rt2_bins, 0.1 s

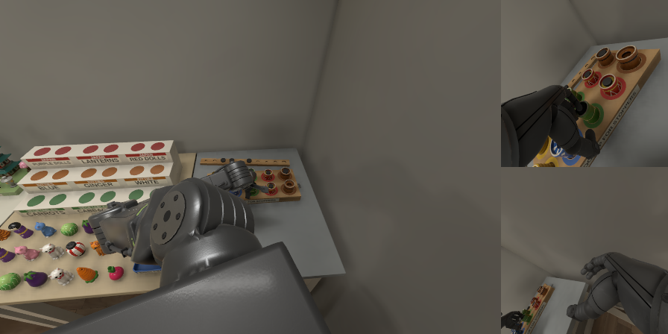R 308 -4 148, -8 99 -14, 97 4 -25, 55, tips 12 6 104, 20 73 106, 6 73 105, -9 34 55, -18 32 50. L 244 507 64, 1 1 -100, -56 -83 -1, 22, tips 14 -15 91, 14 -63 88, 5 -36 62, -8 -34 55, -18 -33 48. Base. Head 69 44. Camera 79 76 627, 26 67 -69, 93 -36 0

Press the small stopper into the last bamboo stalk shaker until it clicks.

0 128 128 128 128 128 128 82 128 128 128 128 128 128 128 128 128 128 128 128 128 128 128 128 128 127 128 128 128 184 128 128 128 128 128 129 128 128 128 128 128 128 129 129 129 128 128 128 128 128
